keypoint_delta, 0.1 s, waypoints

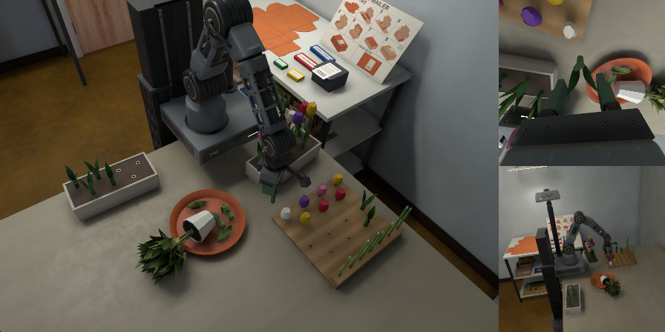R 112 868 650, 0 100 0, -42 0 -91, 45. Base. Camera 1058, 4 77 64, 100 -5 0

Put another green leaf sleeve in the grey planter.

R398486514509499489490499510 B500500500
